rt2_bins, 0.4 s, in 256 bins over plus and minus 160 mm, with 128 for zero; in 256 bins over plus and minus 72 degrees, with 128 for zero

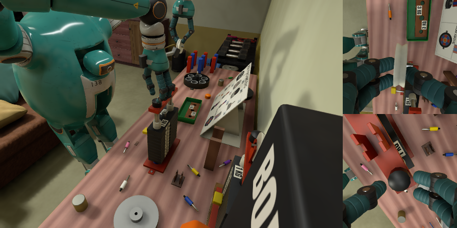R 462 -123 332, 3 6 -100, 88 -47 0, 32, tips 0 -25 146, 12 24 146, -12 24 146. L 413 213 414, -4 0 -100, 100 -1 -4, 9, tips 0 13 145, 12 -12 146, -12 -13 146. Base. Camera 675 -569 623, -28 75 -60, 93 37 4

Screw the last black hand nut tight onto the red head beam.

0 128 128 128 125 123 218 190 128 128 128 128 128 128 128 128 128 128 128 128 128 128 128 255 128 128 128 128 128 128 128 128 128 128 128 128
